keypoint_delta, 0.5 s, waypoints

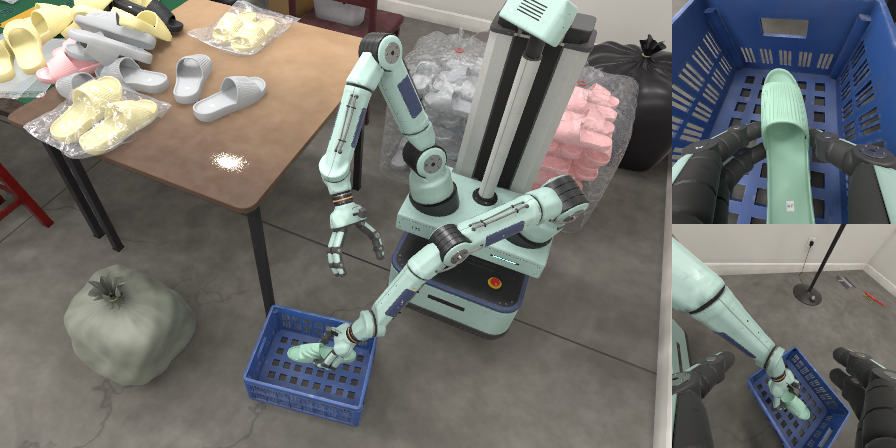R 79 1149 868, 27 70 -66, -81 -21 -54, 127, tips 0 -76 176, 15 74 178, -15 73 178. L -37 1590 796, -59 81 4, 5 -1 100, 48, tips 0 39 176, 15 -32 178, -15 -30 177. Camera 1705, 1 75 66, 100 -1 0

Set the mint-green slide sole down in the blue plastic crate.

R500500500504501502497499497t500500500i500500500m500500500 L499564501499500482502499512t500478494i500517495m500516496
